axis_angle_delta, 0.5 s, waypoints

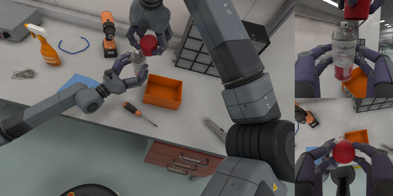R 699 -125 346, 32 -3 -95, -11 -99 0, 46, tips 23 -32 175, 22 33 175, -22 31 175, -22 -30 175. L 723 -97 214, 78 -57 27, -58 -81 -4, 57, tips 22 37 175, 22 -39 175, -22 -39 175, -22 38 175. Camera 223 -178 707, 57 1 -82, 22 -97 14

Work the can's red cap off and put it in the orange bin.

right position: 3.8 -9.5 -11.5; rotation: 0.35 0.79 0.50 12.9; gripper: 3.1; thumb: -0.1 3.1 -1.2; index: 0.3 -4.6 -2.1; middle: 0.3 -4.4 -2.0; ring: 0.3 4.3 -2.0
left position: -5.3 17.8 -4.7; rotation: 0.23 0.66 0.72 16.0; gripper: 4.3; thumb: 0.0 -4.6 -2.0; index: 0.0 6.4 -3.4; middle: 0.0 6.4 -3.4; ring: 0.0 -6.2 -3.3
